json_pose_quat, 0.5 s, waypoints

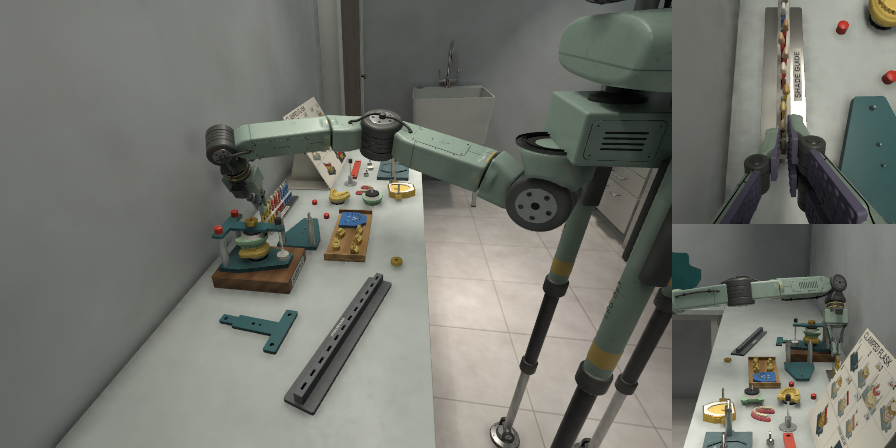R 900 -101 91, 3 -53 -85, -100 -6 0, 6. Base. Camera 427 691 503, 26 -84 -48, -96 -27 -5
{"arm": {"position": [0.900, -0.101, 0.091], "rotation": [0.189, 0.701, -0.658, 0.200], "gripper": 0.006}, "base": [0.000, 0.000, 0.000]}

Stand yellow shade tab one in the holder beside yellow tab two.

{"arm": {"position": [0.900, -0.101, 0.082], "rotation": [0.188, 0.701, -0.658, 0.200], "gripper": 0.000}}
